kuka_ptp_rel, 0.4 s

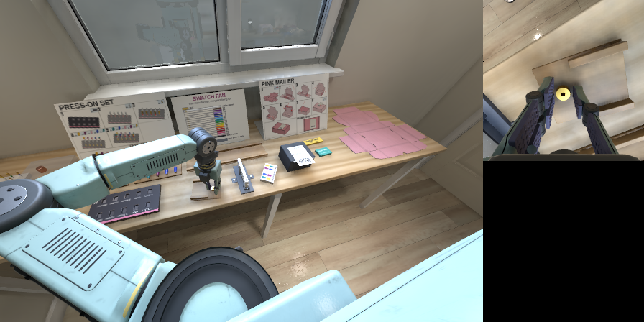R joints -55 100 97 125 86 79 -35, 618 -47 23, 0 0 -100, 57 82 0, 26. Torso joints 581. Base. Camera 230 -28 589, 63 -24 -74, -35 -94 0

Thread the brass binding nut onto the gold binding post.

GRIP(0.4)
